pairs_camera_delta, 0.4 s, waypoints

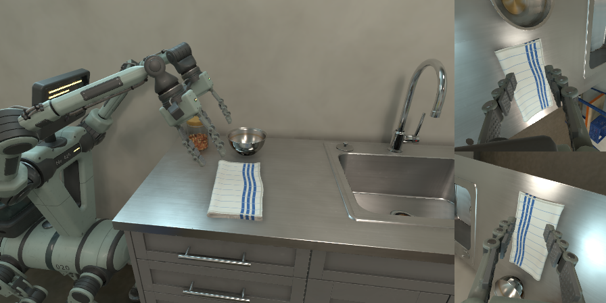R -44 7 713, 49 81 31, -86 41 30, 49. L -25 -98 924, 49 81 31, 86 -41 -31, 50. Camera 1406, -2 -90 -44

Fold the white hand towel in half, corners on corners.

done
